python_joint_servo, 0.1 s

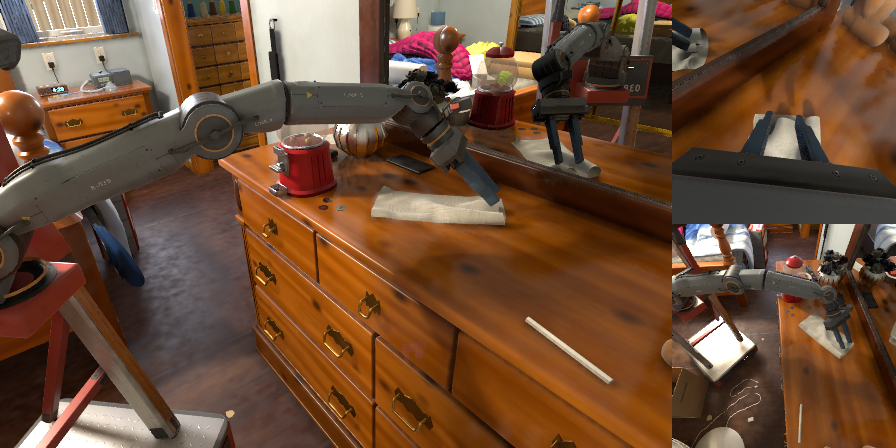R joints -31 66 32 -36 51 57, 980 390 883, 69 -12 -71, -18 -98 -1, 42. Torso joints 486. Camera 785 -546 1328, -15 86 -49, 99 15 -4
arm.servo_j([-0.538, 1.158, 0.554, -0.626, 0.890, 0.989])
arm.gripper.move(0.042)
torso.move(0.486)

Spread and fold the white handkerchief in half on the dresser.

arm.servo_j([-0.538, 1.169, 0.566, -0.642, 0.868, 1.006])
